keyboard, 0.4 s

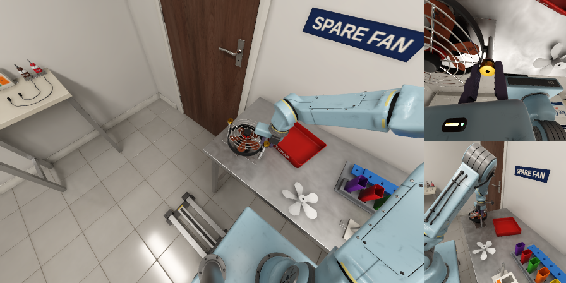R 241 530 346, 0 100 -1, 91 0 -41, 26. Camera 661, 0 83 56, 100 0 0

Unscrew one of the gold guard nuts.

> a3 s6 e30 z12
